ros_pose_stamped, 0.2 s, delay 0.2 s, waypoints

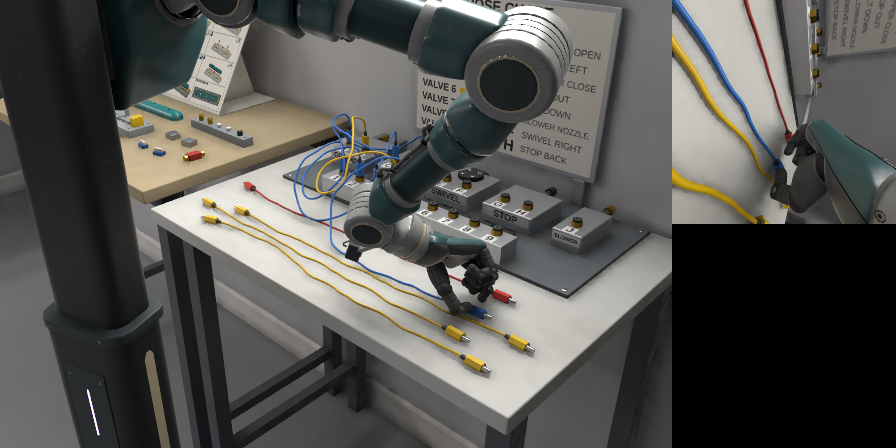R 194 -456 10, -23 -64 -73, 94 -34 0, 11, tips 18 29 107, 17 65 108, 6 43 74, -10 40 66, -22 39 59. Base. Camera -656 -643 600, 79 39 -46, 43 -90 -2
pose: {position: {x: 0.1943, y: -0.4560, z: 0.0101}, orientation: {x: 0.763, y: 0.533, z: -0.300, w: 0.212}}
gripper: {position: 0.0106}
thumb: {thumb_x: 0.0176, thumb_y: 0.0286, thumb_z: 0.1066}
index: {index_x: 0.0175, index_y: 0.0651, index_z: 0.1077}
middle: {middle_x: 0.0062, middle_y: 0.0434, middle_z: 0.0743}
ring: {ring_x: -0.0100, ring_y: 0.0401, ring_z: 0.0660}
little: {little_x: -0.0216, little_y: 0.0390, little_z: 0.0593}
base: {forward: 0.0000, left: 0.0000, turn_left: 0.000}

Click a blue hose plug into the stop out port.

pose: {position: {x: 0.1937, y: -0.4564, z: 0.0073}, orientation: {x: 0.765, y: 0.527, z: -0.305, w: 0.210}}
gripper: {position: 0.0108}
thumb: {thumb_x: 0.0176, thumb_y: 0.0285, thumb_z: 0.1067}
index: {index_x: 0.0171, index_y: 0.0652, index_z: 0.1077}
middle: {middle_x: 0.0065, middle_y: 0.0437, middle_z: 0.0737}
ring: {ring_x: -0.0102, ring_y: 0.0402, ring_z: 0.0655}
little: {little_x: -0.0211, little_y: 0.0395, little_z: 0.0585}
